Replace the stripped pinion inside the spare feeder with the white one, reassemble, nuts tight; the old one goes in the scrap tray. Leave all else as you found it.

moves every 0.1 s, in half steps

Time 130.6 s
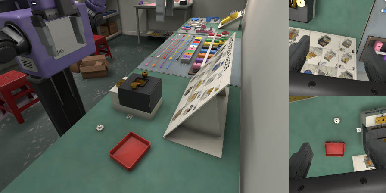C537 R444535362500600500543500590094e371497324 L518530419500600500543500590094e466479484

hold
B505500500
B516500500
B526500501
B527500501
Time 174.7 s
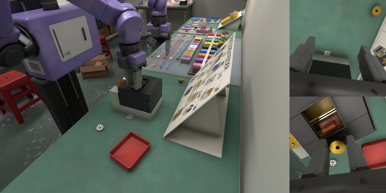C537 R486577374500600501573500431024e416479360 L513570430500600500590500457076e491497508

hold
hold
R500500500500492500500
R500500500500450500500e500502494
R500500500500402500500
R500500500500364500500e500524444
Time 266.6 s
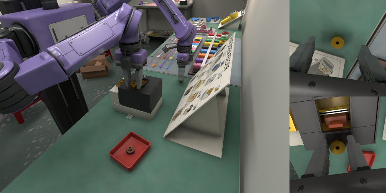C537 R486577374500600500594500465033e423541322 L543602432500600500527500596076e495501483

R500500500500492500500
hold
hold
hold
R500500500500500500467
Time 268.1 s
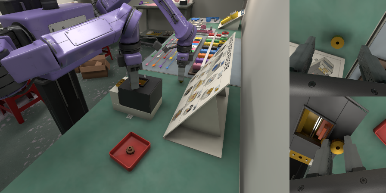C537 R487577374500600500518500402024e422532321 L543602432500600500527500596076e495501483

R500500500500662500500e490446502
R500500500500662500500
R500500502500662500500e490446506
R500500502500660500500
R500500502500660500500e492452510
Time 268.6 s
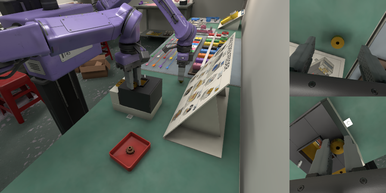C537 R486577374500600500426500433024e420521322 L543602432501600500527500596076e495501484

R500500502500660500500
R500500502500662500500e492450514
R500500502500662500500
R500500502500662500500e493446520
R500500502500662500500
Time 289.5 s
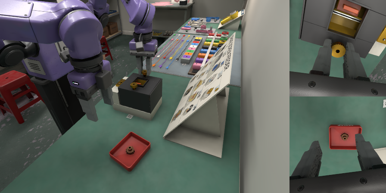C537 R466570332500600500543500590060e385500319 L496576395500600500405500531024e458479457

L500506500500596500500
L500504500500636500500e561512536
L500504500500654500500
L500504500500660500500
L500504500500662502500e575528544
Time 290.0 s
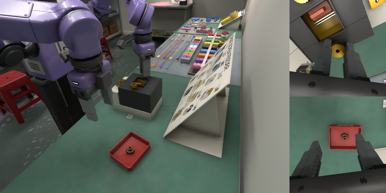C537 R466570332500600500543500590060e385500319 L496576395500600500458500591024e468482463

L500504500500662502500
L500504500500662502500e577542540
L500504500500662502500
L500502500500662502500e569552534
L500502500500662502500
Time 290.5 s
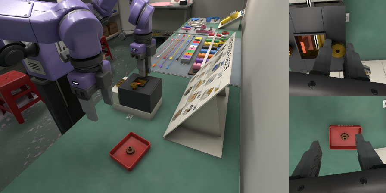C537 R466570332500600500543500590060e385500319 L497576395500600500571500570024e482489471

L500502500500662502500e561560528
L498502500500662500500
L498502500500662500500e553564521
L498502500500662500500
L498502500500662500500e544566515
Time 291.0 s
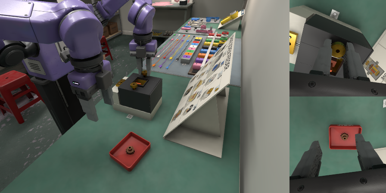C537 R467570332500600500543500590060e385500319 L497577395500600500594500466024e493500476

L498502500500662500500
L498502500500662502500e536568509
L498502500500662502500
L498502500500664502500e528566505
L498502500500664502500
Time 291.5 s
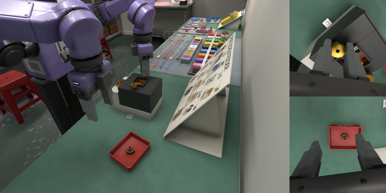C537 R467570332500600500543500590060e385500319 L497577395500600500511500401024e500512478

L498502500500662500500e522566501
L498502500500662500500
L498502500500662500500e516566498
L498502500500662500500
L498502500502662500500e510568494
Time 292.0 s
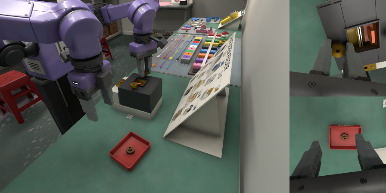C537 R467570332500600500543500590060e385500319 L497577395500600500415500447024e504525479

L498502500502662500500
L498502500500662500500
L498502500500662500500e504564488
L498502500500654500500
L498502500500614500500
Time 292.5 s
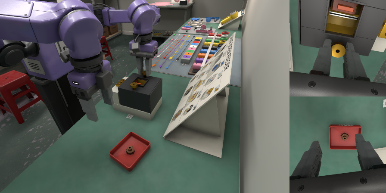C537 R467570332500600500543500590060e385500319 L497577395500600500409500543024e505537477

hold
hold
hold
L498502500500504500500
hold
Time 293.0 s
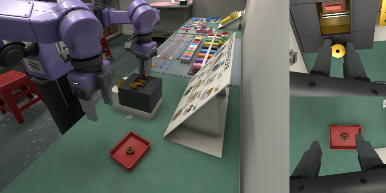C537 R467570332500600500543500590060e385499319 L497577395500600500425500566024e504540477

hold
hold
L498502500500450500510e502488500
L498502500500400500509
L500500500500360500500
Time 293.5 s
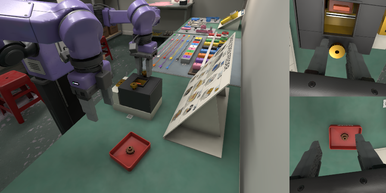C537 R467570332500600500543500590060e385500319 L496577395500600500409500541033e504538477

L500498500500344500500e498440508
L500498500500340500500
L500498500500340500500e494444506
L502498500500340500500
L502500500500340500500e490444506
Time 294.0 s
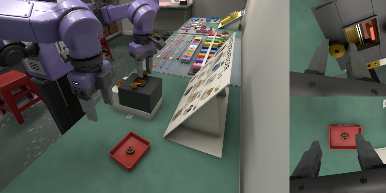C537 R467570332500600500543500590060e385500319 L496577395500600500422500437033e504526478

L500500500500338498500
L500500500500338498500e484440500
L500498500500338498500
L500498500500340500500e478442499
L500498500500340500500
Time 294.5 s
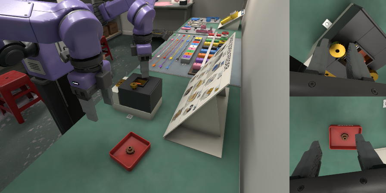C537 R467570332500600500543500590060e385500319 L496577395500600500512500401033e500513478

L500498500500340500500e474444495
L500498500500338498500
L500500502500338498500e468442489
L500500502500338500500
L500500500500340500500
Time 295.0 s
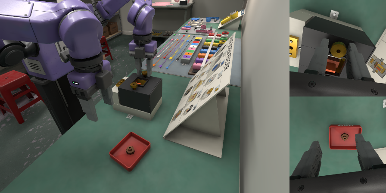C537 R467570332500600500543500590060e385500319 L496577395500600500595500468033e494501476

L502498500500340500500e453444481
L502498500500340500500
L500498500500338500500e447448477
L500498502500338498500
L500500502500338498500e441452470
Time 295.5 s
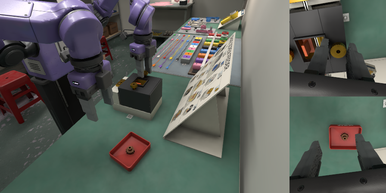C537 R467570332500600500543500590060e385500319 L496577395500600500562500579033e484490471

L502500500500340498500
L500500500500340500500
L502498500500340500500e433466462
L502498500500340500500
L500498500500338498500
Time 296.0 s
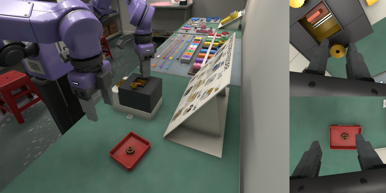C537 R467570332500600500543500590060e385500319 L496577395499600500456499590033e470482464

L500500500500338498500e429482460
L500500500500348498500
L500498500500390498500
L502498500500438500500
hold
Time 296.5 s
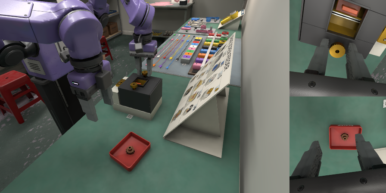C537 R466570332500600500543500590060e385500319 L496577395500600500405500530033e459480457

hold
hold
hold
L498500500500500500467
hold
hold
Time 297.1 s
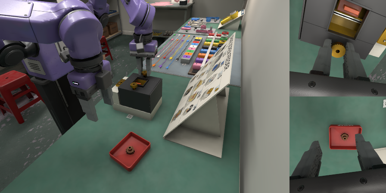C537 R467570332500600500543500590060e385500319 L496577395500600500404500528024e459480456

hold
L500500502500528500500
L500500502500574500500
L500500502500620500500e553508535
L500500500500646500500
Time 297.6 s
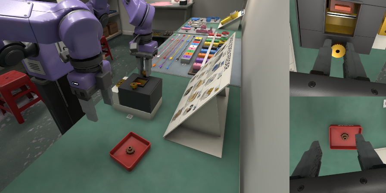C537 R466570332500600500543500590060e385500319 L496577395500600500412500548024e462480459

L500500500500656500500
L500502500500660502500e575526544
L500502500500660502500
L500502500500660502500
L500502500500660502500e571542538
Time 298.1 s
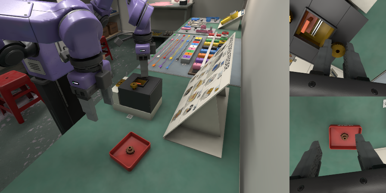C537 R467570332500600500543500590060e385500319 L496577395501600500502500600024e476485467

L500502500500662502500
L500502500500662502500e567554534
L500502500502662502500
L500502500502660502500e559560524
L500502498502660502500
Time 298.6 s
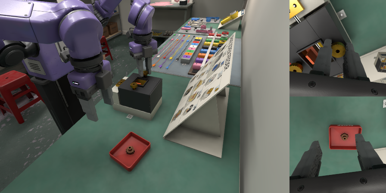C537 R467570332500600500543500590060e385500319 L496577395500600500595500531024e488494474

L500502498500660500500e551564521
L500502498500660502500
L498502498500660502500e540566517
R500500500 L498502498500662502500
L498502498500662502500e532564511
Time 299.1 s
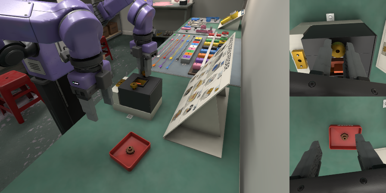C537 R467570332500600500543500590060e385500319 L497577395501600500570500428024e497507477

L498502498500662502500
L498502498500660502500e526566505
L498502498500660502500
L498502500500660502500e520566501
L498502500502662502500
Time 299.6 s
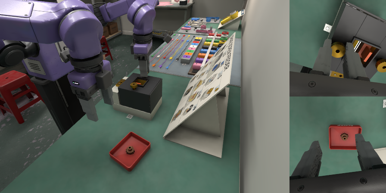C537 R467570333500600500543500590060e385500319 L497577395500600500466500406024e502519479

L498502500502662502500e514564496
L498502500502662502500
L498500500500662500500e510566496
L498500500500662500500
L498500500500662500500e504568492
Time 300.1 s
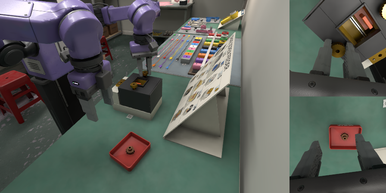C537 R467570332500600500543500590060e385499319 L497577395500600500401500490024e504531478

L498502500500662500500
L498500500500634500500
L498500500500586500500
hold
hold
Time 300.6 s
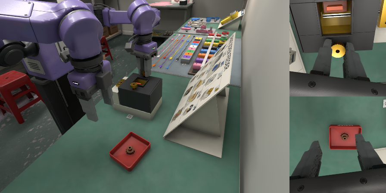C537 R467570332500600500543500590060e385499319 L497577395500600500424500565024e504540477

hold
L500500500500502500500
hold
hold
L500500500500450500510e502488502
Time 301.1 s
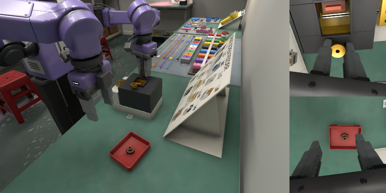C537 R467570332500600500543500590060e385499319 L497577395500600500425500566024e504540476

L500500500500400500509
L500500500500360500500
L500500500500346500500e498440506
L500500500500340500500
L500500500500340500500e494444506
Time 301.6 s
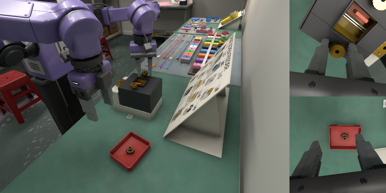C537 R467570332500600500543500590060e385500319 L496577395500600500401500488033e504531478

L500498500498338500500
L500498500498338500500e490444506
L500498502500338500500
L500500502500340500500e484442500
L500500500500340500500
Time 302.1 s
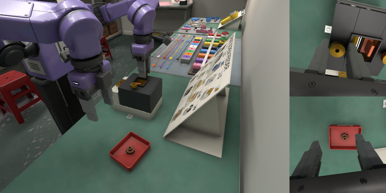C537 R467570332500600500543500590060e385500319 L496577395500600500468500405033e502519478

L500500500500340500500e480442497
L500498500500338500500
L500498500500338500500e474442493
L502498500500338500500
L500500500500340500500e466442487
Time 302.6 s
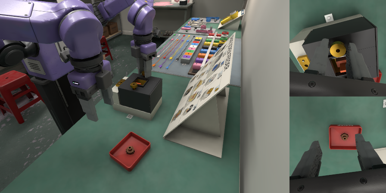C537 R467570332500600500543500590060e385500319 L496577395500600500571500430033e497506477

L502500500500340500500
L500500502500340500500e460442483
L500498502500338500500
L500498502500338500500e451446477
L500498500500340500500
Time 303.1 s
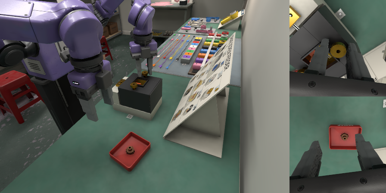C537 R467570332500600500543500590060e385500319 L496577395500600500597500523033e488494474

L500500500500340500500e443452472
L502498500500340500500
L502498500500338500500e437458466
L502498500500338500500
L500500500500338498500e433466462
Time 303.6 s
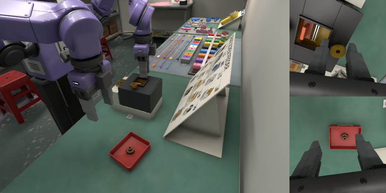C537 R467570332500600500543500590060e385500319 L496577395500600500522500598033e476485467

L500500500500340498500
L500500500500340498500
L500498502500340500500
L502498502500348500500e437488462
L502498500500390500500
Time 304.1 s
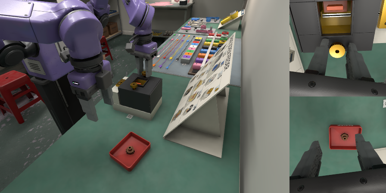C537 R466570332500600500543500590060e385500319 L496577395500600500416500554033e462480459

L502500500500438500500
hold
hold
hold
hold
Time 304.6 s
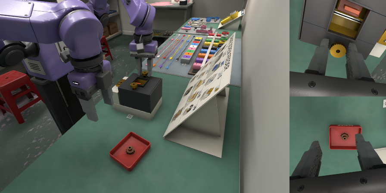C537 R467570332500600500543500590060e385500319 L497577395500600500404500529033e459480457

L498500500500500500467
hold
hold
hold
L500500500500526500500
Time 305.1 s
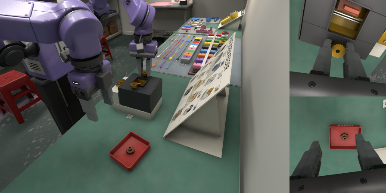C537 R467570332500600500543500590060e385500319 L496577395500600500404500529024e459480457

L500500500500574500500
L500500500500620500500
L500500500500646500500e565512542
L500500500500656502500
L500500500500660502500
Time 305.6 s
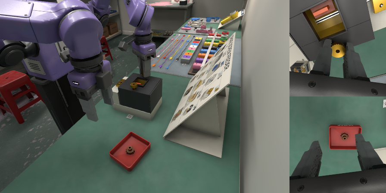C537 R467570332500600500543500590060e385500319 L497577395501600501458500591024e468481462

L500500500500660502500e575532544
L498500500500660502500
L498500500500660502500
L498500500500662502500e567548534
L498500500502662502500
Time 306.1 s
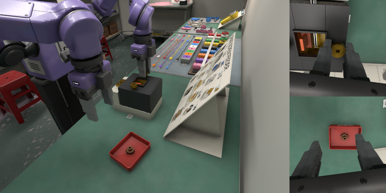C537 R467570332500600500543500590060e385500319 L497577395501600500555500584024e481488470

L498500500502662502500e563558530
L498500500500660502500
L498500500500660502500
L498500500500660502500e549562521
L498500500500660502500
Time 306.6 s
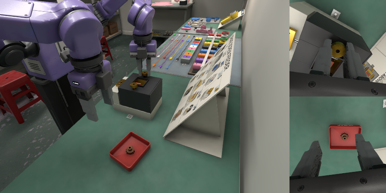C537 R467570332500600500543500590060e385500319 L497577395501600500597499476024e492499475

L498500500500660502500e540566515
L498500500500660502500
L498500500500662502500e532566509
L498500500500662502500
L498500500500662502500e526566503
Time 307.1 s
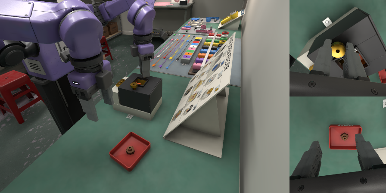C537 R467570332500600500543500590060e385500319 L497577395500600500521500402024e500512478

L498500500500660500500
L498500500500660500500e520566501
L498500500500660500500
L498500498500662500500e514566498
L498500498500662500500
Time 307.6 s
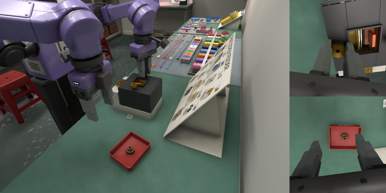C537 R467570332500600500543500590060e385500319 L497577395500600500429500430024e503524479

L498500498500662500500e508564494
L498500498500662500500
L498500498500662500500e504564490
L498500498500660500500
L498500498500634500500
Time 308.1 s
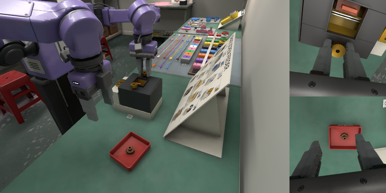C537 R467570333500600500543500590060e385499319 L497577395500600500406500534024e505537477

L498500498500586500500
L498500498500542500500
hold
hold
hold
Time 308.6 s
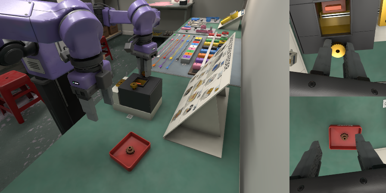C537 R467570333500600500543500590060e385499319 L497577395500600500425500566024e504540477

L498500498500450500510
L498500498500400500509e502464508
L500500500500360500500
L500500500500346500500
L500500502500340500500e496438506
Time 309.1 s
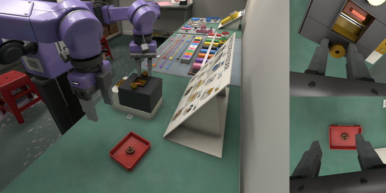C537 R467570332500600500543500590060e386498318 L496577395500600500401500510033e505533477

L500498502500338500500
L500498500498338500500e492444506
L500498500498340500500
L500500500498340500500e488444502
L500500502500340500500
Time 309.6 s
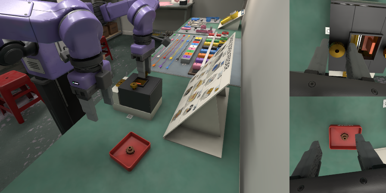C537 R467570332500600500543500590060e385499319 L496577395500600500457500410033e503521479

L500500500500338500500e482442497
L500498500500338500500
L500498500500338500500e478444493
L500498500500340500500
L500498502500340500500e472442489
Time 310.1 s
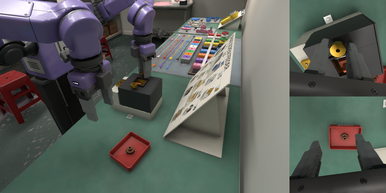C537 R467570332500600500543500590060e385499319 L496577395500600500563500422033e499509478

L502500500500340500500
L500500500500338500500e464442485
L500500500500338500500
L500498500500338500500e455444481
L500498502500340500500
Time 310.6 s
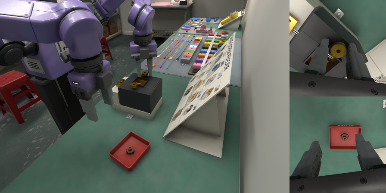C537 R467570332500600500543500590060e385499319 L496577395500600500597500523033e491496474

L502498502500340500500
L502498502500340500500e443448472
L502498500500338500500
L500500500500338498500e439458468
L500500500500338498500
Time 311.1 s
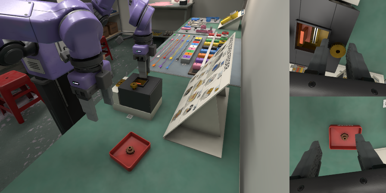C537 R467570332500600500543500590060e385499319 L496577395500600500532500595033e479486468

L500500500500340498500
L502498500500340500500e433470462
L502498500500340500500
L500498500498340500500
L500500500500348498500e435486462
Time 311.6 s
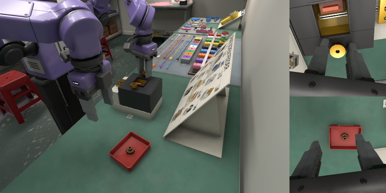C537 R467570332500600500543500590060e385499319 L496577395500600500422500562033e466480460

L500500500500388498500
hold
hold
hold
hold
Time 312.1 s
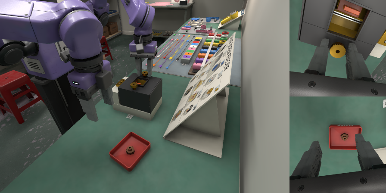C537 R467570332500600500543500590060e385499319 L496577395500600500404500529033e460479457

L500498500500500500500
hold
L500500500500500500467
hold
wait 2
L500500502500526500500
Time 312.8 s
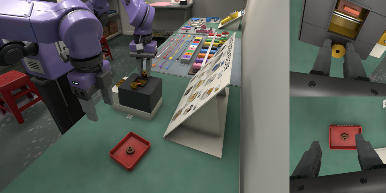C537 R466570332500600500543500590060e385499319 L496577395500600500404500529024e460479457

L500500502500574500500
L500500502500620500500
L500500502500646502500e565514540
L500500500500656502500
L500500500500660502500e577528544
